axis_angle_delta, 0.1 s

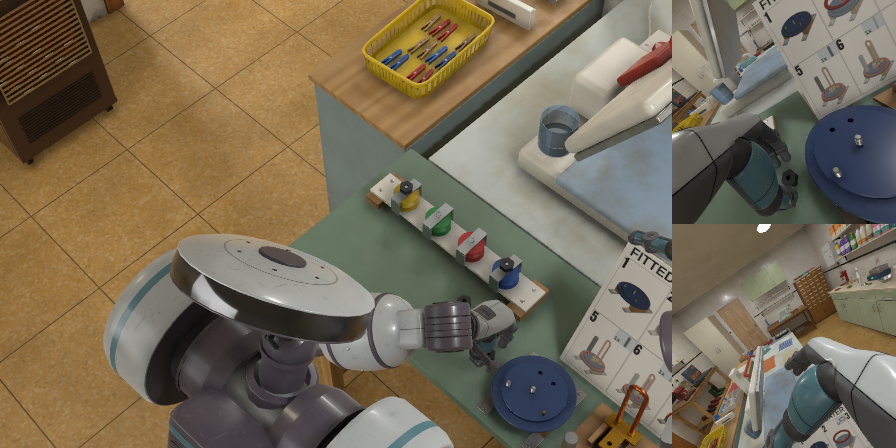R 618 -284 1386, 43 77 -47, 87 -50 -2, 119, tips 21 -14 152, 30 130 154, 6 130 155. L 532 -42 839, 0 0 -100, -100 -4 0, 40, tips 22 -27 153, 34 -87 155, 9 -88 155. Camera -258 -520 2547, 39 44 -81, 68 -73 -6

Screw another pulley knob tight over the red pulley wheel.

right position: 0.0 0.0 0.0
left position: 0.1 0.0 -1.2; rotation: -0.60 -0.78 -0.19 0.1; gripper: 3.2; thumb: 0.0 -0.3 0.0; index: 0.0 0.5 0.0; middle: 0.0 0.6 0.0
